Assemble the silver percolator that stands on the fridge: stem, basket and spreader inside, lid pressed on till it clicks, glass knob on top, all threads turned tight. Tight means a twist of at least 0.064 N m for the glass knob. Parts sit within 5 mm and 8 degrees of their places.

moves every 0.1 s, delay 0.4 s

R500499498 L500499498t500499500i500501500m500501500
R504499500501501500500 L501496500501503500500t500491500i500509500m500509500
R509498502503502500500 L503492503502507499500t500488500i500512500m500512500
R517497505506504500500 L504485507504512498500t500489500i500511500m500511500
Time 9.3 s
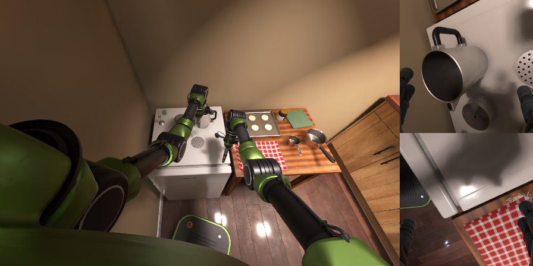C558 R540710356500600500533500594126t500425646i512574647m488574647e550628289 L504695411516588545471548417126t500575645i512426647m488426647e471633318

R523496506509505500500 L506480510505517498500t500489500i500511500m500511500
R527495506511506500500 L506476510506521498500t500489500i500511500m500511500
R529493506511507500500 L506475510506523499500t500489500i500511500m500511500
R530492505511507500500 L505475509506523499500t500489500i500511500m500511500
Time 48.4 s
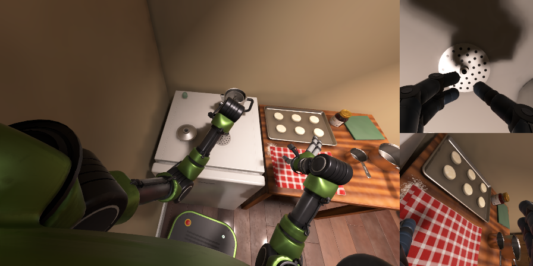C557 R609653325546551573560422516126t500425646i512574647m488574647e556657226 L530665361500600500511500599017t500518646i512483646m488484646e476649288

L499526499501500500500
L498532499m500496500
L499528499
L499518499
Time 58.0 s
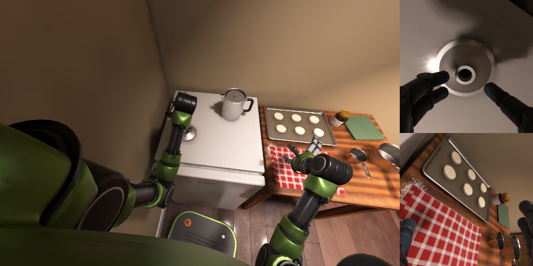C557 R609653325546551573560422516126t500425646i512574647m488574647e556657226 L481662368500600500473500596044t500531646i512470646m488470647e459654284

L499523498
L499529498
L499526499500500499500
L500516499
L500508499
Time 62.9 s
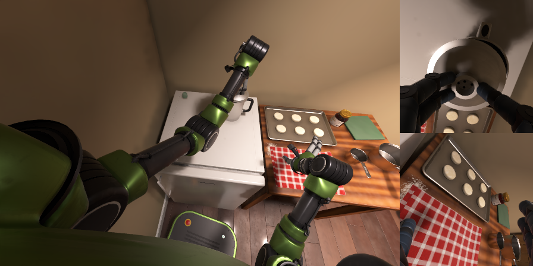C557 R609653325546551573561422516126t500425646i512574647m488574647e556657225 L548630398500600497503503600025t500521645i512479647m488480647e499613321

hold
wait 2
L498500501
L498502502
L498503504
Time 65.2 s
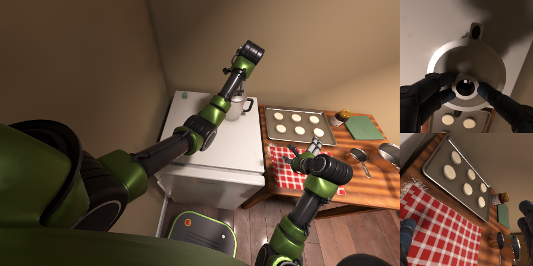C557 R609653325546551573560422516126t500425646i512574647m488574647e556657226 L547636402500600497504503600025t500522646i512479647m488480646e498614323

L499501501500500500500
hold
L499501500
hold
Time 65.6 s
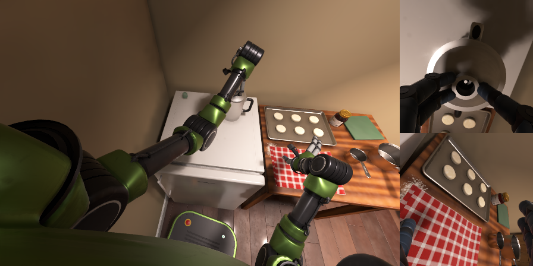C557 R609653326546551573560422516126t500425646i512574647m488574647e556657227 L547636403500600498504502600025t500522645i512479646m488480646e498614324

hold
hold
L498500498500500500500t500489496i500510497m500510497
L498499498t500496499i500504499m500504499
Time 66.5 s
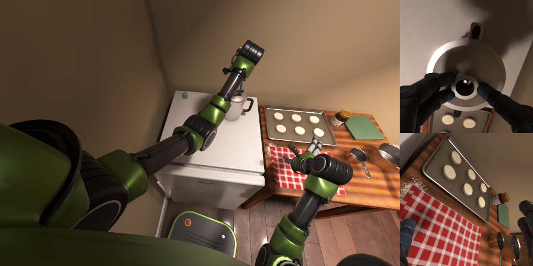C557 R609653325546551573561422517126t500425646i512574647m488574647e556657225 L547636402500600497504503600025t500521645i512479647m488480647e498614322

L469485515500496500500t500508500m500493500
L455490522500495500500t500505500
L447493526501495500500
L443497528501495500500
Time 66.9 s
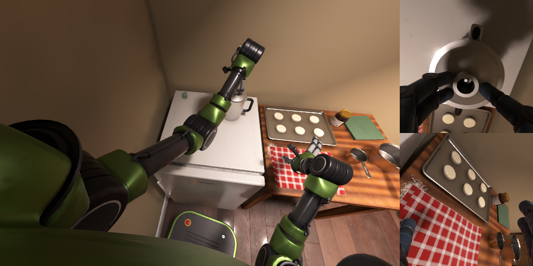C557 R609653325546551573561422516126t500425646i512574647m488574647e556657225 L546633402500600497504503600032t500525646i512475647m488476647e498613323

L443501528501495500500
L444507528501496500500
L445513527501496500500
L446520526
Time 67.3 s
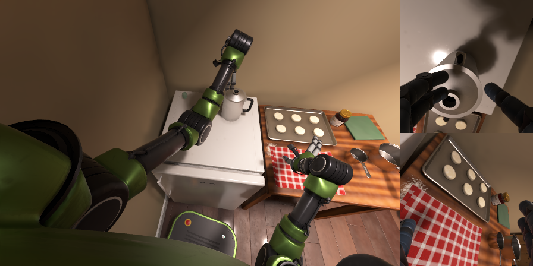C557 R609653325546551573561422517126t500425646i512574647m488574647e555657225 L533629409500600497499503600046t500532646i512469647m488470647e492612327

L448525525501497500500
L450529524501497500500
L452532524
L453535523501498501500
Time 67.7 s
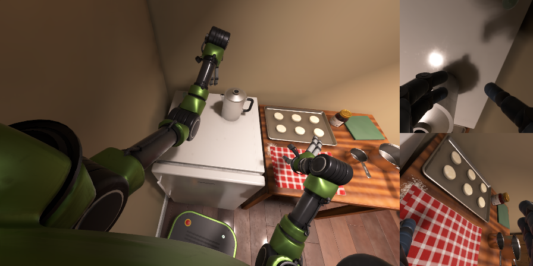C557 R609653325546551573560422516126t500425646i512574647m488574647e556657225 L514631419501600498493502600046t500532646i512469647m488469647e483613332

L455538522501498501500
L457540520501498500500
L459540519501498500500
L467536515501498500500
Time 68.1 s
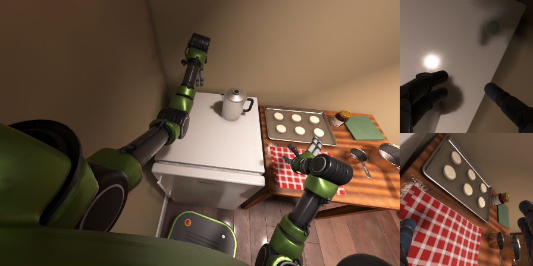C557 R609653325546551573560422517126t500425646i512574647m488574647e556657225 L497641428501600498490502599046t500532646i512469647m488469647e474615334

L477529511
L488518505
hold
L499501499
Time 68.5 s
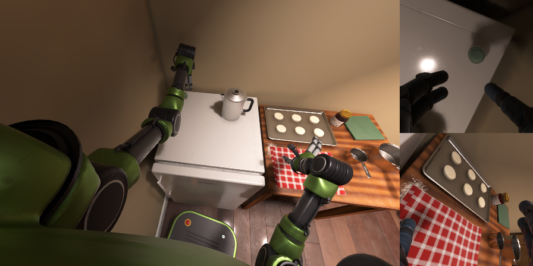C557 R609653325546551573560422517126t500425646i512574647m488574647e556657225 L481655436500600499488501599046t500532646i512469647m488469647e466615336

L500499499501500500500
hold
L500501499
L501512499501500500500
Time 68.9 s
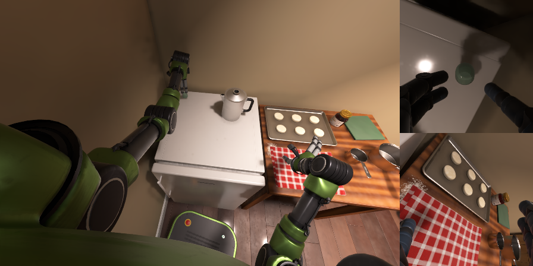C557 R609653325546551573560422517126t500425646i512574647m488574647e556657225 L476663440500600499487501599046t500532646i512469647m488469647e463614337

L502524498
L502530498
L502527498
L501518498
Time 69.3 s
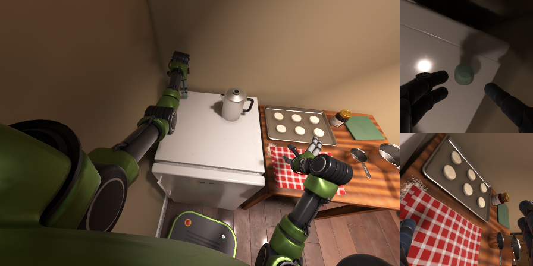C557 R609653325546551573560422517126t500425646i512574647m488574647e556657225 L475664440500600500487500599046t500532646i512469647m488469647e463614337

hold
hold
hold
hold
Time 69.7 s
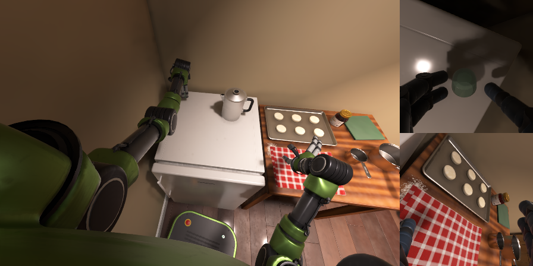C557 R609653325546551573560422517126t500425646i512574647m488574647e556657225 L476674440500600500487500599046t500532646i512469647m488469647e463615337

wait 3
L500498499
hold
hold
L500499498t500495500i500505500m500505500
hold
Lt500494500i500505500m500505500
Lt500494500i500506500m500505500
Lt500494500i500506500m500505500
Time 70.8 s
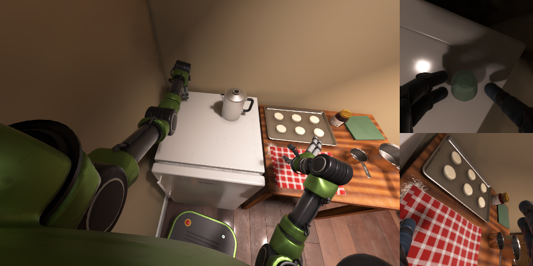C557 R609653325546551573560422517126t500425646i512574647m488574647e556657225 L476675440500600500486500599046t500532646i512469647m488469647e464615337

Lt500494500i500506500m500505500
Lt500494500i500506500m500505500
Lt500499500i500501500m500505500
Lt500496499i500503499m500502499
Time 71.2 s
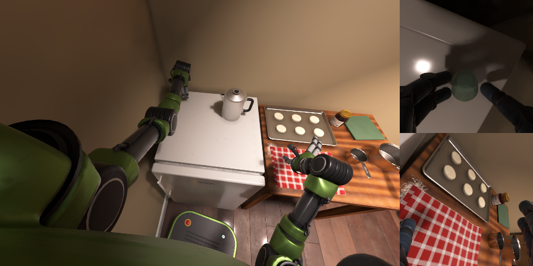C557 R609653325546551573560422517126t500425646i512574647m488574647e556657225 L476675440500600500487500599034t500526646i512474647m488475647e464615336

L500499499t500493497i500506498m500504498
Lt500490496i500508497m500506497
hold
L501492498500498500500t500491497m500507498
L502479497500495500500
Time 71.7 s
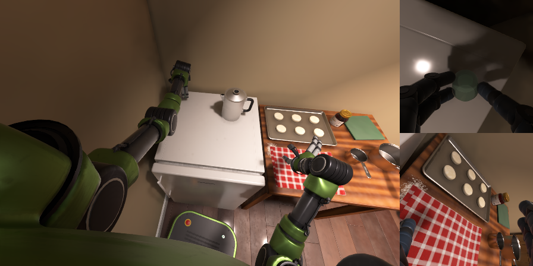C557 R609653325546551573560422516126t500425646i512574647m488574647e556657225 L476675440500600500487500599027t500522646i512478647m488478647e464615336

L507464495501491500500i500508498
L515452490500487500500
L524447485500484500500
L532446482500481500500
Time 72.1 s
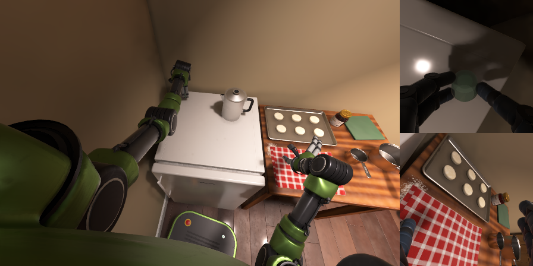C557 R609653325546551573560422517126t500425646i512574647m488574647e556657225 L477674439500600500485500599025t500521645i512478647m488479646e464615336

L538450479500480500500
L542454476499479500500
L545458475499478500500
L546461474499477500500
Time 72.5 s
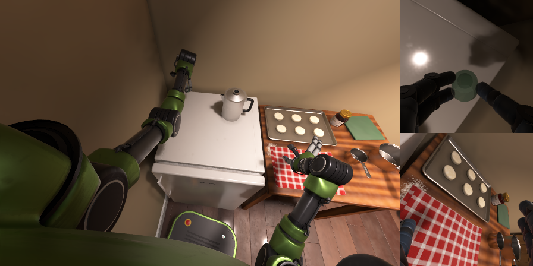C557 R609653325546551573560422516126t500425646i512574647m488574647e556657225 L482658436500600501470499595025t500521645i512478647m488479646e467615335

L548464474499477500500
L549466473499478500500
L550468472499478500500
L551470471500479501500
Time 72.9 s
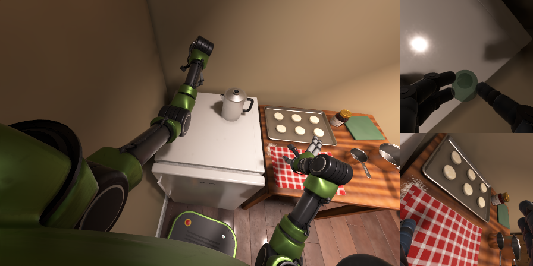C557 R609653325546551573560422517126t500425646i512574647m488574647e556657225 L497642428501600501447499585025t500521645i512478647m488479646e476612335

L552473471500480501500
L554477470500481500500
L555485470499483500500
L555495469499486500500
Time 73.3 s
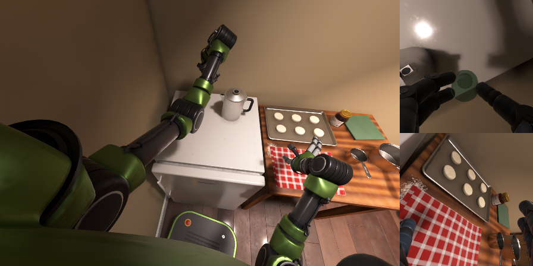C557 R609653325546551573560422516126t500425646i512574647m488574647e556657225 L514631419501600501426500567025t500521645i512478647m488479646e487605334

L549504472499489500500
L539510477500492500500
L525511484500495499500
hold
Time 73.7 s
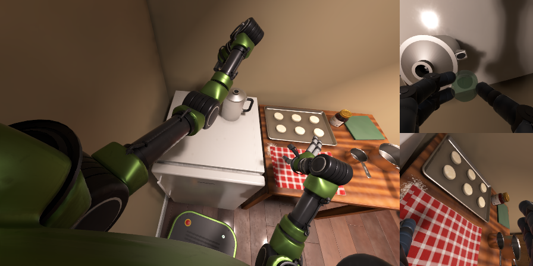C557 R609653325546551573560422516126t500425646i512574647m488574647e556657225 L533624409500600501413499549025t500521645i512478647m488479646e499595332

hold
hold
hold
hold
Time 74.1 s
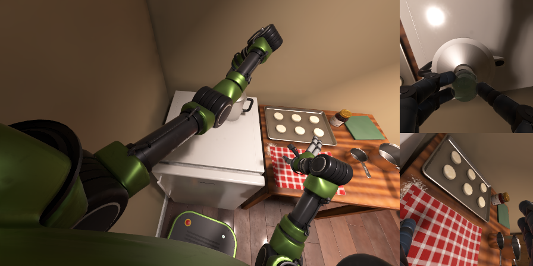C557 R609653325546551573561422516126t500425646i512574647m488574647e555657225 L546628402500600501409499540025t500521645i512478647m488479646e507589329

L499499499
hold
L498501499
L497503499
L497505500
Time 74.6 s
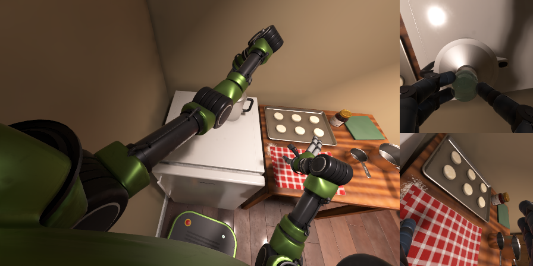C557 R609653325546551573561422516126t500425646i512574647m488574647e555657225 L546628401500600500408500540025t500521645i512478647m488479646e508589328

L497505500
L498506499
L498505498
L499503499
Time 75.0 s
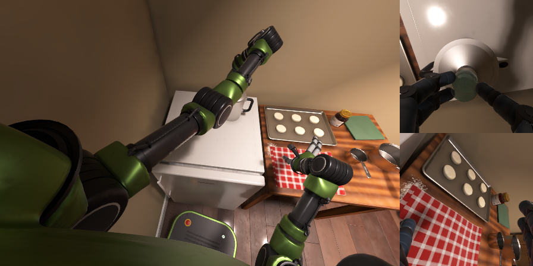C557 R609653325546551573561422516126t500425646i512574647m488574647e555657225 L546629401500600500408500540025t500521645i512478647m488479646e508589328

L499499499
hold
hold
hold
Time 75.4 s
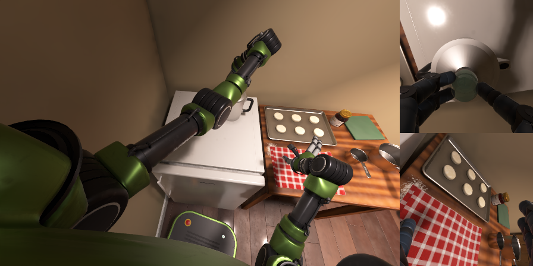C557 R609653325546551573560422516126t500425646i512574647m488574647e556657225 L546631402500600500408500540025t500521645i512478647m488479646e508590329

hold
hold
L499500499500519500500
L499500499500539500500
L499501499500554500500
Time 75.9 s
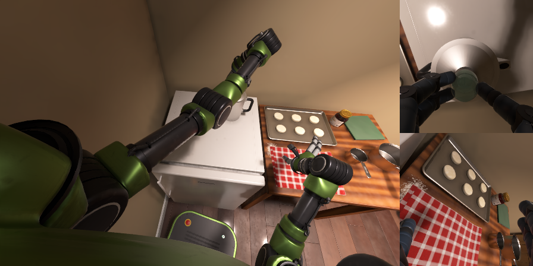C557 R609653325546551573561422516126t500425646i512574647m488574647e556657225 L546631402500600500408500540025t500521645i512478647m488479646e507589329

L499502498501558501500
L499502499501559501500
L499502498501559500500
L499501499500559500500
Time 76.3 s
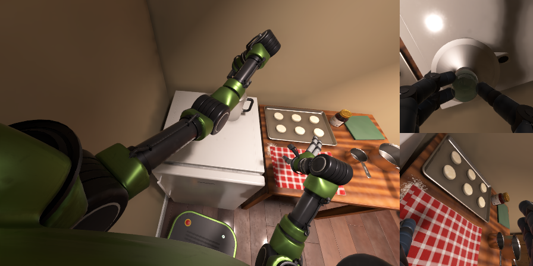C557 R609653325546551573561422517126t500425646i512574647m488574647e556657225 L546631402501600500423501564025t500521645i512478647m488479646e506595327

L499501499500556500500
L499501499501540500500
hold
hold
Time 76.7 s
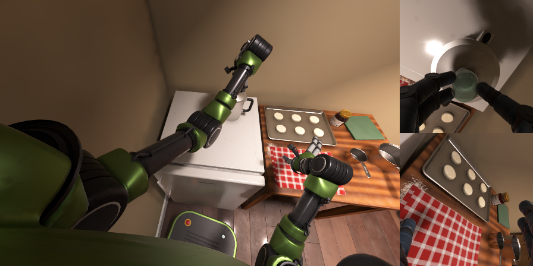C557 R609653325546551573561422516126t500425646i512574647m488574647e556657225 L546631402500600500482500598025t500521645i512479647m488479646e501609323

hold
hold
Lt500493498i500506498m500505499
Lt500498500i500502500m500502500
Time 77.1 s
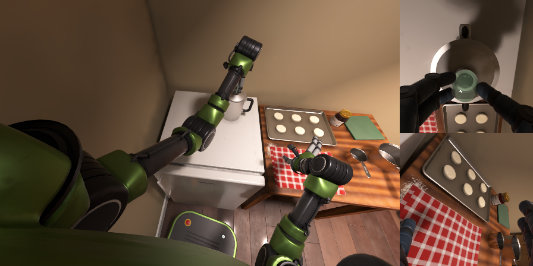C557 R609653325546551573561422517126t500425646i512574647m488574647e556657225 L547631402500600501525499597025t500521645i512479647m488479646e497615322

Lt500501500i500499500m500499500
L498500499499496500500t500502500i500498500m500498500
L498500499499480500500t500503500i500496500m500496500
L498500499500461500500t500503500i500496500m500496500
L499499499500448500500t500503500
L500498499501443500500i500498500m500499500
L499498499501441500500
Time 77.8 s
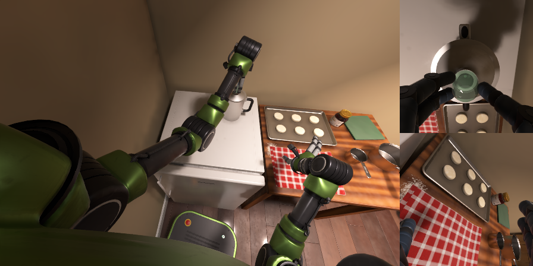C557 R609653325546551573561422516126t500425646i512574647m488574647e556657225 L547631402500600501525499597028t500523646i512478647m488478646e496615323

L499499499501441500500t500501500m500499500
L498499499501441500500
L498498499500445500500
L497498499500461501500
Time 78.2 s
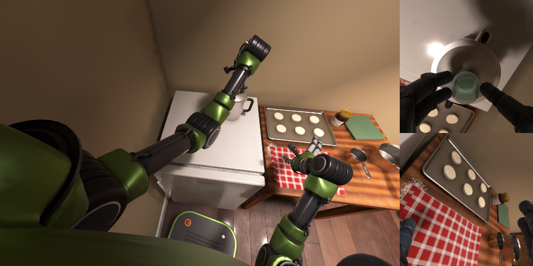C557 R609653325546551573560422516126t500425646i512574647m488574647e556657225 L546631402500600499472501596035t500526646i512474647m488474646e501609323

L497498499
hold
hold
hold
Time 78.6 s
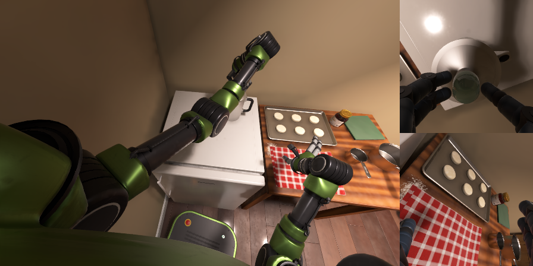C557 R609653325546551573561422516126t500425646i512574647m488574647e555657225 L546631401501600500416501554036t500527646i512474647m488474646e507595327

hold
hold
hold
L498500499
